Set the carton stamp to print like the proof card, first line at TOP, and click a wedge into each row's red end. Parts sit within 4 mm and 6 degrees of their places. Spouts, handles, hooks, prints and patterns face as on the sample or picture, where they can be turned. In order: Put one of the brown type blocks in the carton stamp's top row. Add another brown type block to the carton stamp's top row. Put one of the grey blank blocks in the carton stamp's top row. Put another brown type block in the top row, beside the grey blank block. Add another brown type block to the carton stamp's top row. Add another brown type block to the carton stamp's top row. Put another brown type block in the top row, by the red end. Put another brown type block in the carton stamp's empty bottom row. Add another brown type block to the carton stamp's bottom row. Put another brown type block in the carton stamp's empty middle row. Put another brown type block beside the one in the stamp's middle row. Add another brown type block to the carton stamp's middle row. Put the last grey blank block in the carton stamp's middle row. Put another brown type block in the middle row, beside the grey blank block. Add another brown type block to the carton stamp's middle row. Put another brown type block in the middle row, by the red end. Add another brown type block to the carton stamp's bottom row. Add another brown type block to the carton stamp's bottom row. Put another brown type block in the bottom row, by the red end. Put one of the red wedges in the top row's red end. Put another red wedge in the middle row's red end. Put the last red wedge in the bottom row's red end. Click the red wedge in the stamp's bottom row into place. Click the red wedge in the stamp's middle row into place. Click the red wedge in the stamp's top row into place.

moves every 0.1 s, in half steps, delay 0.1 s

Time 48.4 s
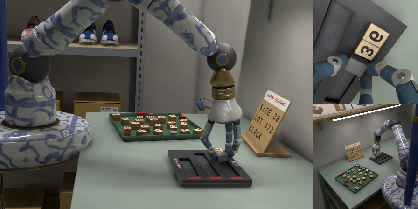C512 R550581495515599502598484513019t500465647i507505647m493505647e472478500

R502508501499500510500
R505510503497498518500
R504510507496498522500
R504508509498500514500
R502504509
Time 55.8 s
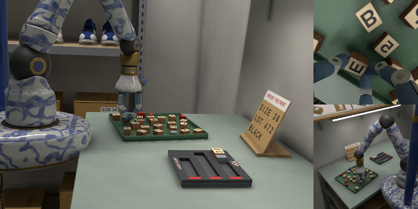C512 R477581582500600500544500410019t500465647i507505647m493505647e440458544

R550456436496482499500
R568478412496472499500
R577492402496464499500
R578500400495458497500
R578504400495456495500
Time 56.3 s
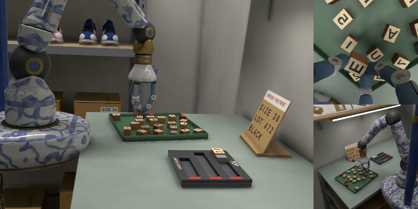C512 R492571564501600498561498421019t500465647i507505647m493505647e439455534

R578506400495458495500
R578504400495458495500e534510465
R578504400495456495500
R578504398496456493500
R578506398496456493500
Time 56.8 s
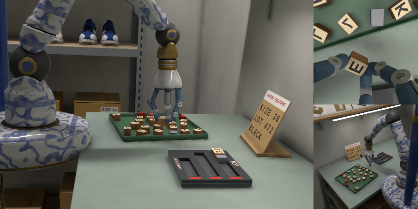C512 R516571534507600496589492455019t500465647i507505647m493505647e450459524

R578504398496456493500
R578504398498456493500
R578504398498458493500
R578506400500460492500
R574508408500466492500
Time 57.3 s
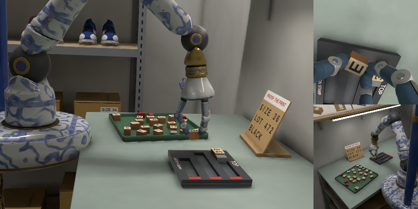C512 R535571509513599498599486490019t500465647i507505647m493505647e460465513

R565512416500474494500
R546518442499484496500
R529522466
R514514487499498498500
R503506497
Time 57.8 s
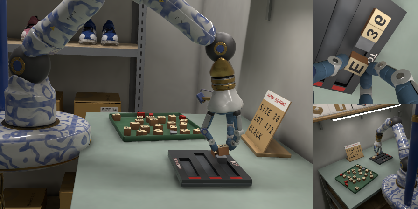C512 R550575490517598501598483510019t500465647i507505647m493505647e469475500

R500502500
hold
R499504502
R499516502504498499500
R502526501507496498500
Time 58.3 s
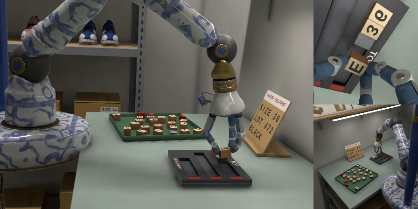C512 R551576489518598501598482511019t500465647i507505647m493505647e469475500

R501526498
R498518499
R498510501
R498506499
R498506499501500504500
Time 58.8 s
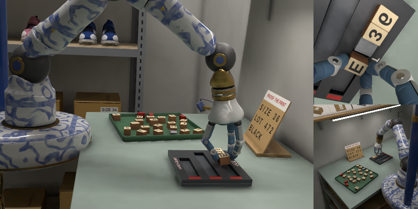C512 R551580489519598504597481512019t500465647i507505647m493505647e471477498

R502508501500500508500
R505512503497500518500
R507512506496500522500
R504508507498500514500
R500504508500500506500
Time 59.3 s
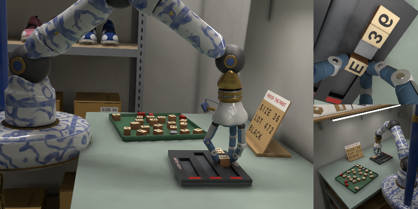C512 R551582490508600503599492512019t500465647i507505647m493505647e476483499

R501502504
R503506503499500504500
hold
hold
hold
